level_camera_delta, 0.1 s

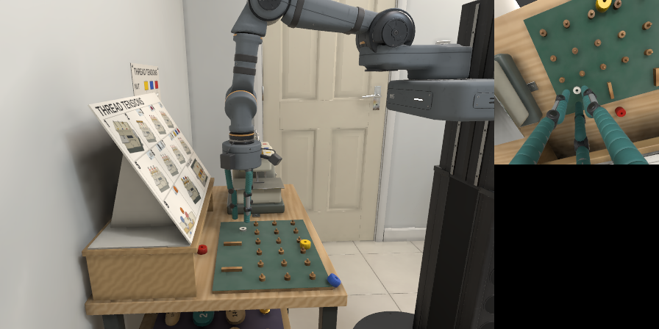R -19 358 797, -1 100 0, 44 0 -90, 29. Base. Camera 413, -1 26 96, 100 2 0

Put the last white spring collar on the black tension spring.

R500504500
